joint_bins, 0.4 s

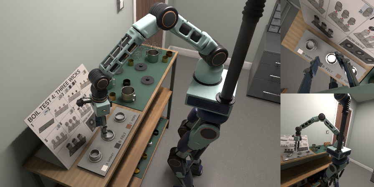R joints -41 45 11 84 -10 48 6, 420 450 106, 4 7 -100, 76 -65 -1, 63. Torso joints 416. Base. Camera -32 1083 1004, 28 -69 -67, -93 -38 0

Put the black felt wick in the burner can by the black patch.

159 94 116 187 139 102 137 117 128 128 128 128
